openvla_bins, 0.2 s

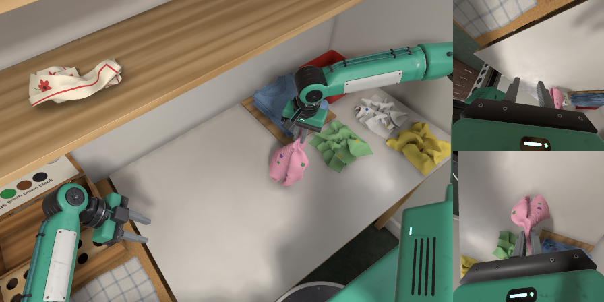R 217 -40 934, 6 58 81, -90 -33 30, 10. L -212 203 803, 64 45 62, 0 -81 58, 38. Base. Camera 938, -7 -58 -81

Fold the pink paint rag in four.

148 114 135 129 141 147 14 128 128 128 128 128 128 89 128 128 128
